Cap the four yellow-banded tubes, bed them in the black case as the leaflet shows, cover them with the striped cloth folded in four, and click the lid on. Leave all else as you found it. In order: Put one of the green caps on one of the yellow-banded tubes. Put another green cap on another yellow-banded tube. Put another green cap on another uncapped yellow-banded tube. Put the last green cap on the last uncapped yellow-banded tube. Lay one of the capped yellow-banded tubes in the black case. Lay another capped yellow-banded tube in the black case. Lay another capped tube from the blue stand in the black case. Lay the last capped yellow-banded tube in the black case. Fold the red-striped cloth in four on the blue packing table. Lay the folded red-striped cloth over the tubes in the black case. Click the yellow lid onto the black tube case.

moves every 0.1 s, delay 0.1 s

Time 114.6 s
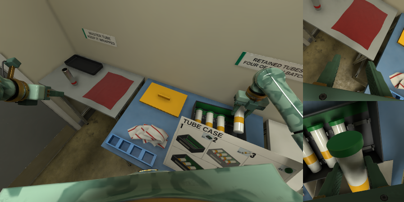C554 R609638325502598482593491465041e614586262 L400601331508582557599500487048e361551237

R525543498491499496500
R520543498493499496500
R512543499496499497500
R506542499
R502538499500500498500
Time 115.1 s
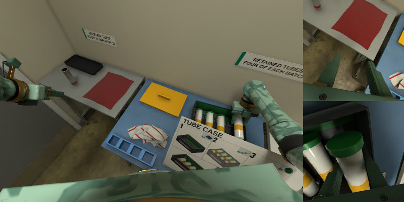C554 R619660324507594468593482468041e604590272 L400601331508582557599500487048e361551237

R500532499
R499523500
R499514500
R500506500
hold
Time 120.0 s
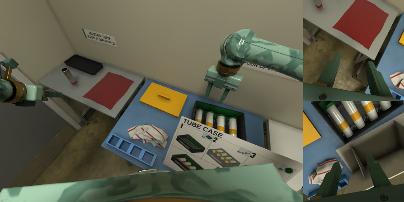C554 R562606327502598481575486436047e615549291 L399600330507582557599500487048e361549236

R444503501504511500500
R444507502505510500500
R447515502505510500500
R451524502504510500500e463519517
R456533501504508500500e465526511
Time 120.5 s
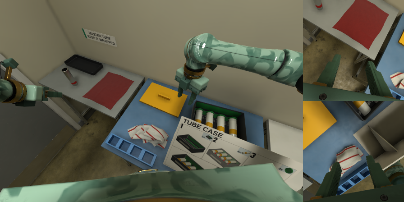C554 R533609329501599489562491422047e598551304 L399600330507582557599500487048e361549235

R461539501503507500500e466529506
R464543501503507501500
R466545501504507501500
R467546501504507500500
R468545502504506500500
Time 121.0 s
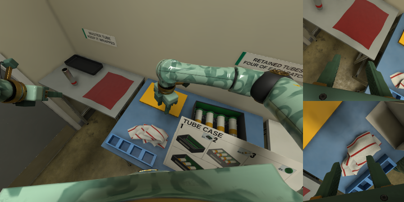C554 R512629329500600494550495414047e579566308 L399600330507582557599500487048e361549235

R468545501503506500500
R470543501503506500500
R476534501503505500500
R483525501503503501500
R492513500
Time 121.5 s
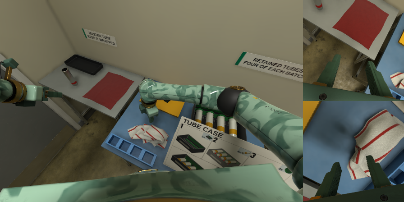C554 R496651330501600498540498408047e560577305 L399600330507582557599500487048e361549235

R499505500
R501501500
hold
hold
B500503498
B499508493
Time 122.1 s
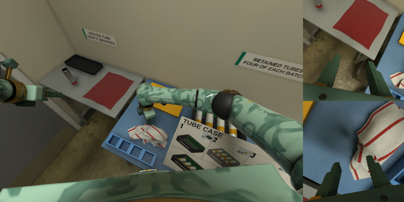C554 R494654330500600500539500408047e558579304 L399600330507582557599500487048e361549235

B498514488
B497520484
B496526480
B496531475
B496535472
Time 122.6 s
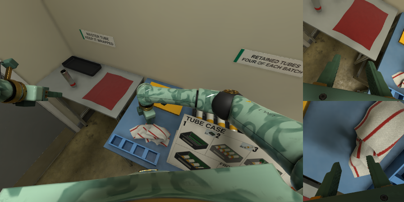C554 R494654330499600500539500408047e557579303 L399600330507582557599500487048e359549236

B495539469
B495542466
B495544464
B495546463
B495547462
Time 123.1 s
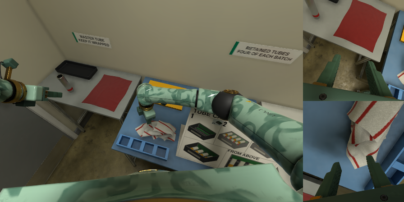C554 R494654330500600500539500408047e558579304 L399600330507582557599500487048e361549236

B495547463
B494545464
B494544465
B495541467
B496537470
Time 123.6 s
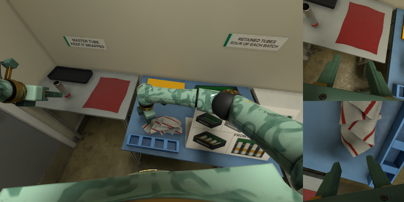C554 R494654330500600500539500408047e558579304 L399600330507582557599500487048e361549236

B496534473
B496529476
B497524481
B498518485
B498512490
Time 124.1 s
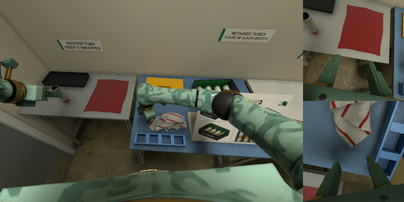C554 R494654330500600500539500408047e558579304 L399600330507582557599500487048e361549236

B499506495
hold
hold
hold
hold
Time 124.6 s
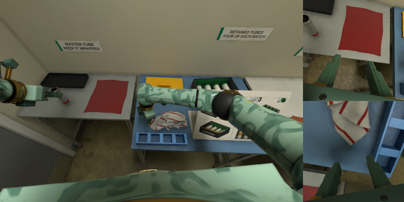C554 R494654330500600500539500408047e558579304 L399600330507582557599500487048e361549235

hold
R500499500
Re502503503 L501498500e499503500
Re504507505 Le499506500
R501499499e506510506 Le498508500
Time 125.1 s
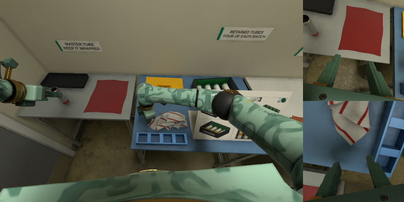C554 R494653330500600500539500408047e558579304 L399599330507582557599500487048e361549236

R500498500e505509506 L500499499e499508500
Re504508506 L500500499e499508500
R500501499e502506505 Le499506500
Re501503502 L500500500
R500500500
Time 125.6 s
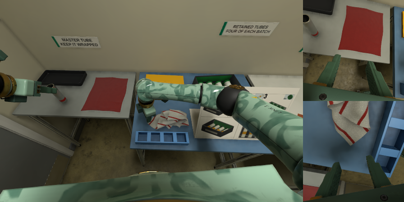C554 R494646329499600500539501408047e561576306 L399592329507582557599500488048e360545234

hold
hold
hold
R503504508498495505500
R506507514497492509500
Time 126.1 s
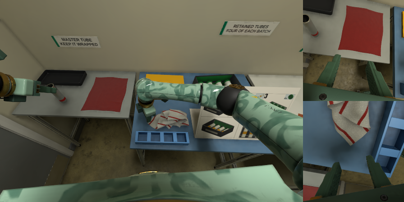C554 R494646329499600500540500408047e560576306 L399592329507582557599500487048e360545234

R506503509498496508500
R503496498501502503500
R501495490502505495500
R502497489502506490500
R501498493501504492500
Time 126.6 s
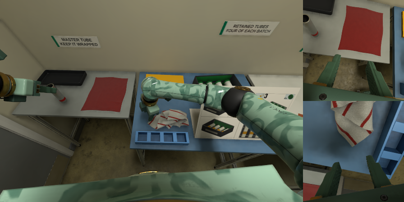C554 R496646330495600499541501409047e564577305 L399592329507582557599500487048e360545234

hold
L501499500
R500500499
R500501499500500500487
R504509500
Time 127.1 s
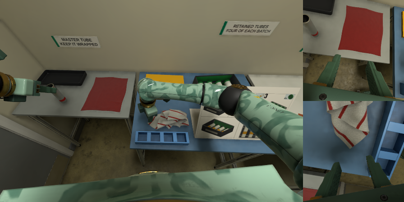C554 R496646329500600500539500408047e562576306 L399592329507582557599500487048e360545234

R509518502
R514530503500501500500
R516537504
R515536503501502500500
R511530502
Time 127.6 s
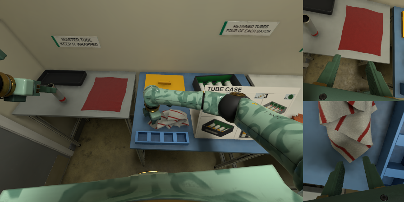C554 R502659330501600499538499408034e563581302 L399592329507582557599500487048e360545234

R505522501
R501515500
R500507500
hold
hold
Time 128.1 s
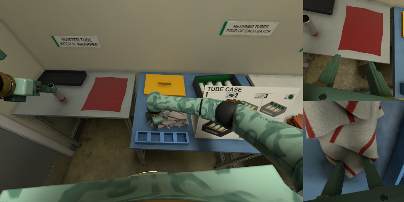C554 R504668331501600500537500407034e562585299 L399592329507582557599500487048e360545234

hold
R501500499
R500502499
R500504500
R500504500
R500504500
R500504499
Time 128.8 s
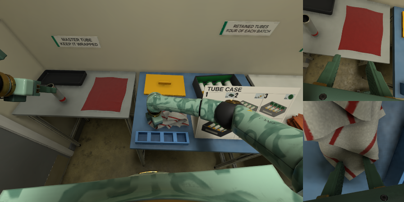C554 R504669331501600500537500407034e561586299 L399592329507582557599500487048e360545234

R500504499
hold
hold
R500504499500500501490
R500504499500500501490
R501504499500500500490
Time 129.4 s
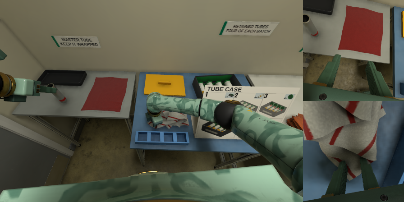C554 R504670331500600500537500407025e561586299 L399592329507582557599500487048e360545234

R501504499500500500490
R501504499500500500493
R501504499500500500492
R501504499500500500495
hold
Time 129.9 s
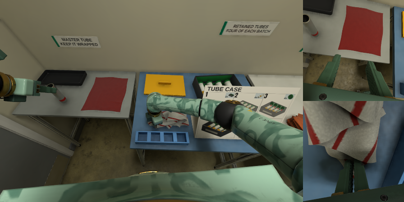C554 R504670331500600500537500407005e561586299 L399592329507582557599500487048e360545234

hold
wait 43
R501493500500500499500 L500500500500500500505
R502482500500500498500
R501470501501499498500
R502465501502498497500
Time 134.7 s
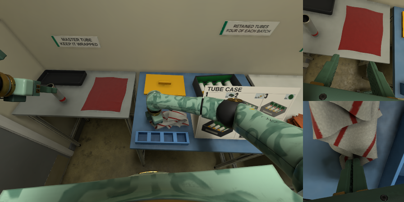C554 R504665330502600500537500407002e563585299 L399592329507582557599500487053e360545234

R503462501502494497500
R506460503501489497500
R507457504501484497500
R508455505502480497500
R509454505503477497500
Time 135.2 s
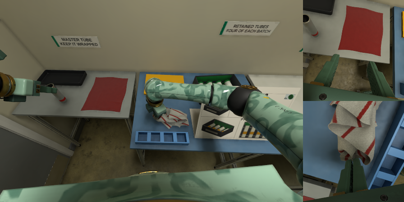C554 R506644332506600505554501416002e569576305 L399592329507582557599500487053e360545234

R510454506503475496500
R511453506503473496500
R510453506503472497500
R511454506503471498500
R511454506503470498500
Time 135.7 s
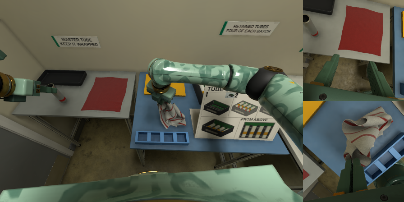C554 R511620335506599514586502449002e577562309 L399592329507582557599500487053e360545234

R510453506504469498500
R510453506504469498500
R510453506504469499500
R509453506504469500500
R508453506504470500500e517487496
